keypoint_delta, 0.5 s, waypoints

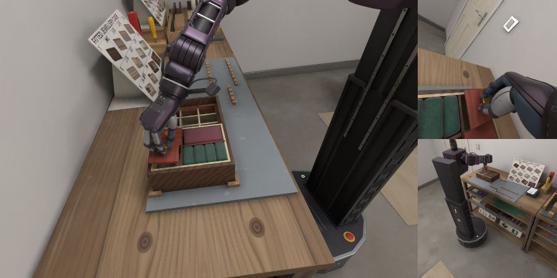R -126 334 345, -10 99 -7, -63 -12 -77, 8, tips 12 28 104, 20 47 106, 5 50 105, -8 35 48, -18 35 43. Base. Camera 1319, -5 68 73, 100 7 0

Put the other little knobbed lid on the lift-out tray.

R505515504495499486506499498t502510497i499494498m500497499r500500500l500499501 B500500500
